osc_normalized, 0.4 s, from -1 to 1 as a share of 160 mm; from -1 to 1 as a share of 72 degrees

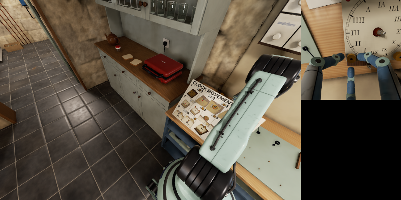R 14 -638 925, 1 1 -100, 77 -64 0, 36, tips 0 -26 146, 22 13 146, -22 13 146. Base. Camera 32 160 1529, 51 -42 -75, -64 -77 0

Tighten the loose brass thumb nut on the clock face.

[0.001, -0.001, -0.010, -0.004, -0.006, 0.654, 0.49, 0.000, 0.000, 0.000, 0.000, 0.000, 0.000, 0.000, 0.000, 0.000, 0.000, 0.000, 0.000]
